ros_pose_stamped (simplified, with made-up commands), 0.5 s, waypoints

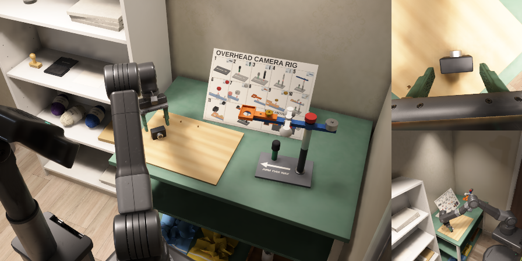R 574 362 61, -15 -22 -96, -83 56 0, 78. Camera -343 -483 1143, 60 43 -67, 56 -83 -3
pose: {position: {x: 0.5741, y: 0.3621, z: 0.0613}, orientation: {x: 0.465, y: -0.875, z: 0.063, w: 0.117}}
gripper: {position: 0.0777}

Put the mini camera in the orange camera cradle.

pose: {position: {x: 0.5737, y: 0.3616, z: 0.0390}, orientation: {x: 0.465, y: -0.876, z: 0.059, w: 0.116}}
